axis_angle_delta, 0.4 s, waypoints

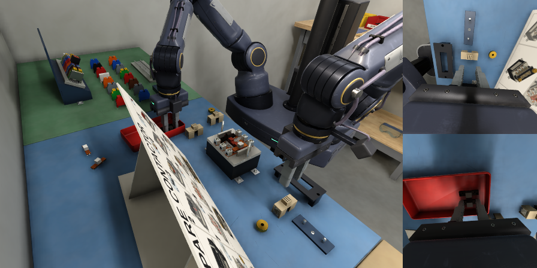R 475 -172 26, 0 0 -100, -100 6 0, 27. L 449 233 108, 0 0 -100, 99 -16 0, 27. Camera 834 342 479, -55 -56 -61, -74 67 5

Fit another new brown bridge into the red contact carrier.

right position: 2.1 -1.2 3.6; rotation: 0.13 -0.02 -0.99 8.4; gripper: 2.4
left position: 0.0 0.0 0.0
